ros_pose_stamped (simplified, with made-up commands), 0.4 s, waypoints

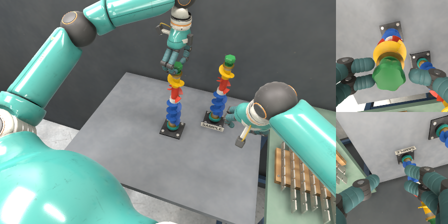R 486 -220 280, 46 20 -87, -10 98 17, 33, tips 0 -25 145, 12 25 147, -12 24 146. L 568 49 315, -1 1 -100, 100 -3 -1, 39, tips 0 29 129, 12 -28 131, -12 -28 130. Base. Camera 16 -261 763, 59 36 -72, 55 -84 3
right_pose: {position: {x: 0.4861, y: -0.2196, z: 0.2801}, orientation: {x: -0.029, y: 0.965, z: 0.096, w: 0.241}}
right_gripper: {position: 0.0326}
right_thumb: {thumb_x: 0.0000, thumb_y: -0.0255, thumb_z: 0.1451}
right_index: {index_x: 0.0115, index_y: 0.0247, index_z: 0.1471}
right_middle: {middle_x: -0.0115, middle_y: 0.0237, middle_z: 0.1463}
left_pose: {position: {x: 0.5675, y: 0.0488, z: 0.3151}, orientation: {x: -0.718, y: -0.696, z: 0.000, w: 0.006}}
left_gripper: {position: 0.0394}
left_thumb: {thumb_x: 0.0000, thumb_y: 0.0287, thumb_z: 0.1290}
left_index: {index_x: 0.0115, index_y: -0.0281, index_z: 0.1307}
left_middle: {middle_x: -0.0115, middle_y: -0.0276, middle_z: 0.1303}
base: {forward: 0.0000, left: 0.0000, turn_left: 0.000}

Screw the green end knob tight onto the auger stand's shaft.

right_pose: {position: {x: 0.4863, y: -0.2189, z: 0.2803}, orientation: {x: -0.029, y: 0.965, z: 0.096, w: 0.241}}
right_gripper: {position: 0.0327}
right_thumb: {thumb_x: 0.0000, thumb_y: -0.0255, thumb_z: 0.1452}
right_index: {index_x: 0.0115, index_y: 0.0247, index_z: 0.1470}
right_middle: {middle_x: -0.0115, middle_y: 0.0225, middle_z: 0.1461}
left_pose: {position: {x: 0.5675, y: 0.0487, z: 0.3149}, orientation: {x: -0.366, y: -0.931, z: -0.005, w: 0.008}}
left_gripper: {position: 0.0382}
left_thumb: {thumb_x: 0.0000, thumb_y: 0.0286, thumb_z: 0.1291}
left_index: {index_x: 0.0115, index_y: -0.0284, index_z: 0.1305}
left_middle: {middle_x: -0.0115, middle_y: -0.0279, middle_z: 0.1302}
base: {forward: -0.0005, left: -0.0002, turn_left: 0.000}
